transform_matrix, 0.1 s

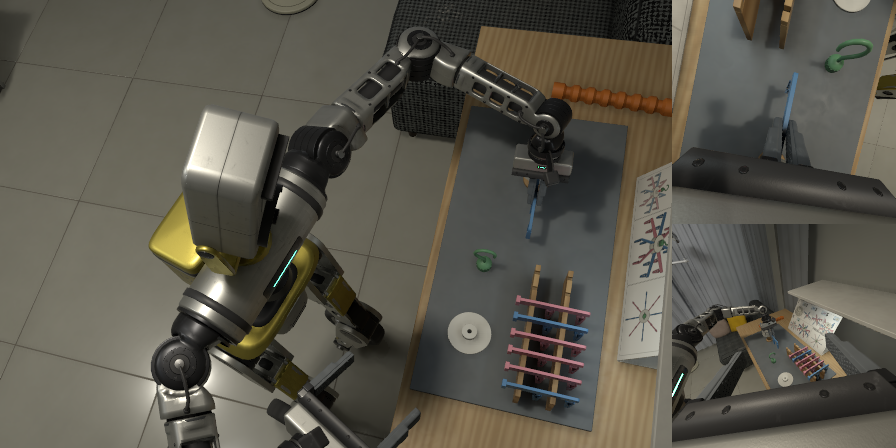R 374 -117 512, 23 93 -29, 97 -21 10, 110. L 398 439 101, 9 -33 -94, -96 -27 0, 7. Base. Camera 543 -226 1443, -33 28 -90, 85 50 -16
right matrix: -0.035 0.972 0.232 0.374 0.305 -0.211 0.929 -0.117 0.952 0.104 -0.289 0.512; gripper: 0.110
left matrix: 0.255 -0.963 0.091 0.398 -0.905 -0.271 -0.329 0.439 0.342 0.001 -0.940 0.101; gripper: 0.007
base: 0.000 0.000 0.000

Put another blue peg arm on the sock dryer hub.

right matrix: -0.035 0.972 0.232 0.374 0.305 -0.211 0.929 -0.117 0.952 0.103 -0.289 0.512
left matrix: 0.252 -0.963 0.097 0.398 -0.904 -0.271 -0.332 0.439 0.346 -0.004 -0.938 0.100; gripper: 0.022
